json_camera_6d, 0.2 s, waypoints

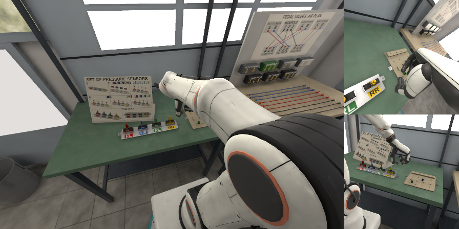R 71 -8 740, -1 72 69, 68 -50 53, 9, tips 25 45 155, 25 89 157, 9 62 105, -14 57 94, -30 55 84. Base. Camera 1492, 0 -72 -70
{"arm": {"position": [0.071, -0.008, 0.740], "rotation": [-0.730, -0.479, 0.488, 0.684, -0.496, 0.535], "gripper": 0.009, "thumb": [0.025, 0.045, 0.155], "index": [0.025, 0.089, 0.157], "middle": [0.009, 0.062, 0.105], "ring": [-0.014, 0.057, 0.094], "little": [-0.030, 0.055, 0.084]}, "base": [0.000, 0.000, 0.000]}

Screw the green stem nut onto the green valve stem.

{"arm": {"position": [0.114, 0.006, 0.763], "rotation": [-0.823, -0.405, 0.398, 0.568, -0.571, 0.592], "gripper": 0.009, "thumb": [0.025, 0.046, 0.154], "index": [0.025, 0.088, 0.157], "middle": [0.009, 0.062, 0.105], "ring": [-0.014, 0.057, 0.093], "little": [-0.030, 0.055, 0.084]}, "base": [0.000, 0.000, 0.000]}
